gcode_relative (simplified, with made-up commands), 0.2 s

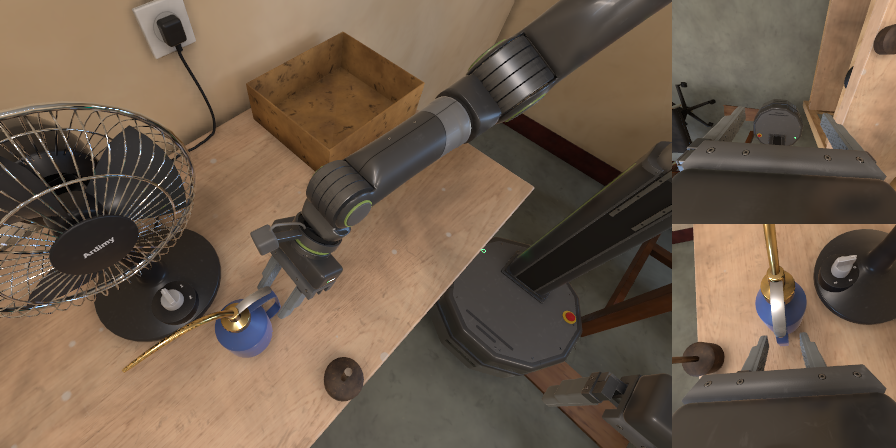R 731 -402 953, 57 -5 -82, -9 -100 0, 45. L 600 -11 1069, 0 0 -100, 0 -100 0, 110. Camera 794 -239 1463, -38 -32 -87, -71 70 5

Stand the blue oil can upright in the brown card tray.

T1 G91 G1 X3.9 Y-0.3 Z-5.5
